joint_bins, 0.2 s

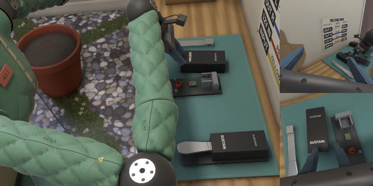R joints 93 27 -85 121 -116 96 93, 678 43 883, 51 -1 -86, -2 -100 1, 39. L joints 8 56 31 136 -88 55 -19, 577 400 1088, 76 -65 -7, -64 -71 -29, 110. Torso joints 452. Base. Camera 624 -790 1691, -7 65 -76, 100 -1 -10

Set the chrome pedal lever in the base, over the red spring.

130 109 127 113 128 130 135 98 129 129 128 128 128 128 129 255 126 128 128 128
